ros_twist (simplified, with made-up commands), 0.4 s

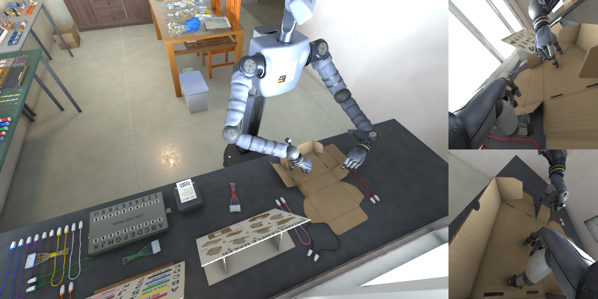R 493 -55 16, 1 2 -100, 35 93 2, 54, tips 17 -4 124, 14 87 126, 6 44 68, -10 42 61, -22 40 55. L 599 152 49, 13 -37 -92, -28 88 -39, 26, tips 17 -20 105, 16 -78 107, 6 -44 74, -10 -40 66, -21 -39 60. Base. Camera 848 -732 1012, -54 28 -80, 44 90 2

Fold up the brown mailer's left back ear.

right_twist: {linear: {x: 0.000, y: 0.000, z: 0.000}, angular: {x: 0.00, y: 0.00, z: 0.00}}
right_gripper: {position: 0.039}
right_thumb: {thumb_x: 0.000, thumb_y: 0.000, thumb_z: 0.000}
right_index: {index_x: 0.000, index_y: 0.000, index_z: 0.000}
right_middle: {middle_x: 0.000, middle_y: 0.000, middle_z: 0.000}
right_ring: {ring_x: 0.000, ring_y: 0.000, ring_z: 0.000}
right_little: {little_x: 0.000, little_y: 0.000, little_z: 0.000}
left_twist: {linear: {x: 0.010, y: -0.074, z: 0.049}, angular: {x: -0.39, y: -0.12, z: 0.00}}
left_gripper: {position: 0.027}
left_thumb: {thumb_x: 0.002, thumb_y: 0.004, thumb_z: 0.001}
left_index: {index_x: 0.000, index_y: 0.000, index_z: 0.000}
left_middle: {middle_x: 0.000, middle_y: 0.000, middle_z: 0.000}
left_ring: {ring_x: 0.000, ring_y: 0.000, ring_z: 0.000}
left_little: {little_x: 0.000, little_y: 0.000, little_z: 0.000}
cmd_vel: {linear: {x: 0.000, y: 0.000}, angular: {z: 0.000}}
